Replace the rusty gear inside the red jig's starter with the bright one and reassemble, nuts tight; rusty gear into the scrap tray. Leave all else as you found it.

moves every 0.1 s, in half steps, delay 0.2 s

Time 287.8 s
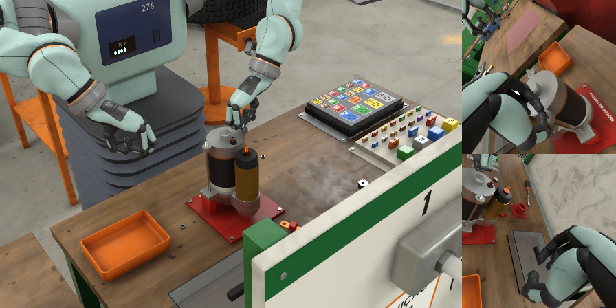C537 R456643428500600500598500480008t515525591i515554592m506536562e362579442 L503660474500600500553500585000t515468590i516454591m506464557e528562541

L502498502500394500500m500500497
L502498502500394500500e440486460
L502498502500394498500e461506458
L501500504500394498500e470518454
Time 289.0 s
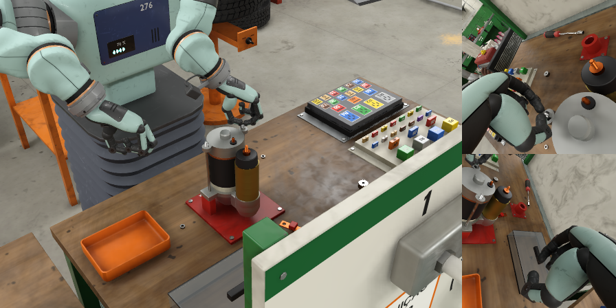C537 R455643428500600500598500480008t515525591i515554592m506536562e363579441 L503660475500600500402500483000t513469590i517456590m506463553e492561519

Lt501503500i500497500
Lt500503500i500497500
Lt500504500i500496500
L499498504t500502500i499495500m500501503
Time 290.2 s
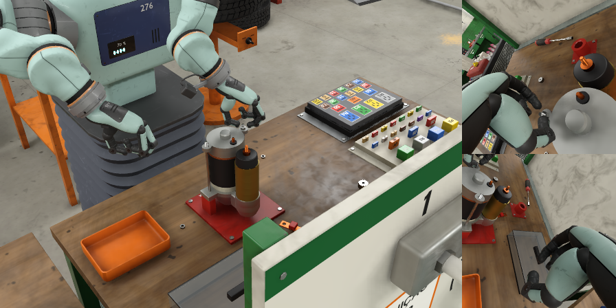C537 R455643428501600500598500480008t515525591i515554592m506536562e363579442 L503660474501600501403500525006t514474590i515447591m505463562e501558525

L500498502498606502500
L502498502500604500500
L502498500500604500500
L502496500498604502500e562522548
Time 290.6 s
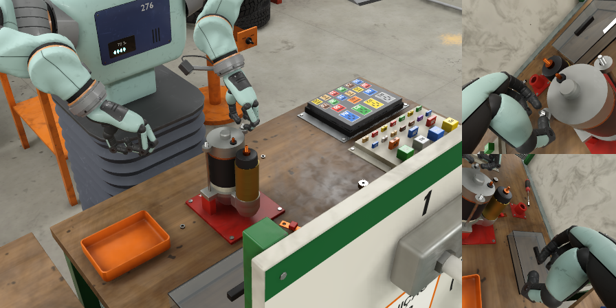C537 R456643428501600500598500480008t515525591i515554592m506536562e363579442 L503660474500600501451499587006t514474590i515447591m505463562e524561536

L502496502498604502500
L502498500498606500500
L500496498498606500500
L498494498500604500500e469504458
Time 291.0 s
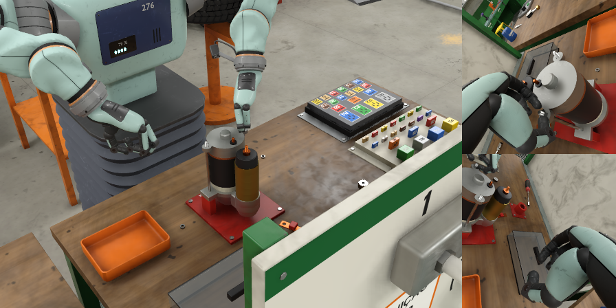C537 R456643428500600500598500480008t515525591i515554592m506536562e362579442 L503660475500600500527500596006t514474590i515447591m505463562e529562541

L498496502502604500500e512536468
L501500504502604500500e540560473
L503500505502592500500t500497500i500504500e541566475
L503498505502554500500t500496500i500505500
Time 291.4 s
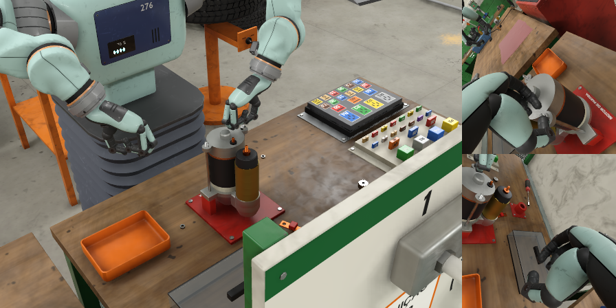C537 R455643428501600500598500480008t515525591i515554592m506536562e363579442 L502660474500600499588500547006t514474590i515447591m505463562e528567534

L499498504500518500500e511520494
Lt501497500i501505500
L497496506500500500500i501505500
Lt500498501i500505500
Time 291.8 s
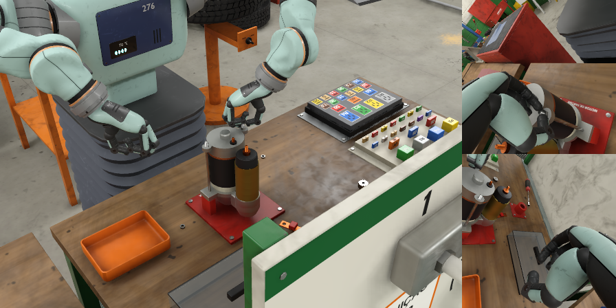C537 R456643428500600500598500480008t515525591i515554592m506536562e362579442 L503660474500600500599500515000t514470590i515451592m505463562e532573533

L500498502t500497501i500504500
L502498500500486500500t500496500i500501500e509504506
L502498500500446500500t500499498i500503498
L502498502500412500500t500496497i501506496m500500498
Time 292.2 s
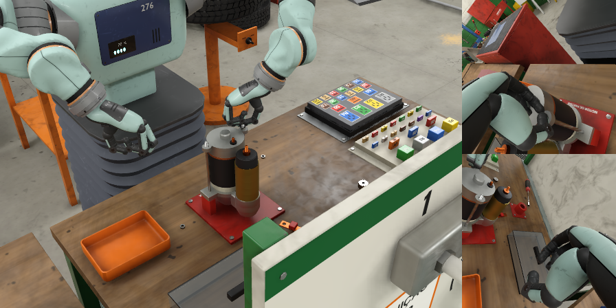C537 R455643428501600500598500480008t515525591i515554592m506536562e362579442 L502660474500600500599500516000t515469591i516455593m505463562e533573534

L500498502500398500500t501494495i502509494m500500497
L502498502498394500500
L502498502498394500500t501493497m500500497
L502496502500394500500m500500497
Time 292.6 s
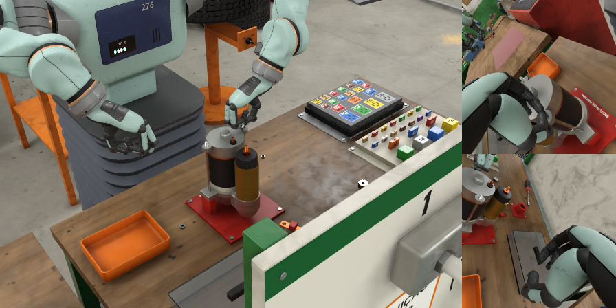C537 R456643428500600500598500480008t515525591i515554592m506536562e362579442 L503660474500600500569500573000t515469590i516455592m505463560e530564540

L501498504500394500500
L501498504500394500500m500500497
L501498504500394500500e432484461
L501498504500394500500e453502460
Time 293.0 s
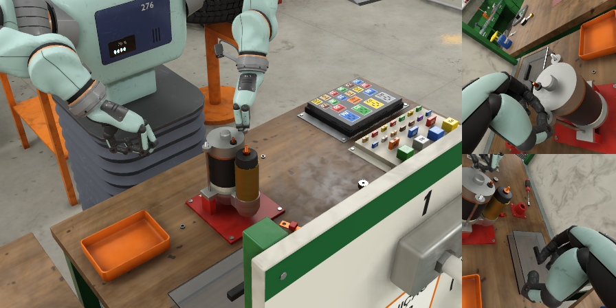C537 R456643428500600500598500480008t515525591i515554592m506536562e363579442 L503660473500600500496500600000t514469590i516456592m505463557e518556537

L501500504500394500500t502492496i501507496m500500498e458512455
L499500506502396500500
L499500506502394500500
L497500504500394498500m500499499e417516454
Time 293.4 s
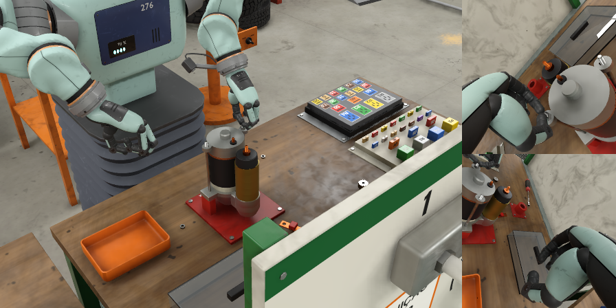C537 R456643428500600500598500480008t515525591i515554592m506536562e363579442 L504660474500600500425500566000t514470591i516456591m505463554e505556528

L498502502500394498500
L496502501500408500500t502494497i501504498
L496502499500448502500t501499500i500501500m500501500
L498502500t501501500i500499500
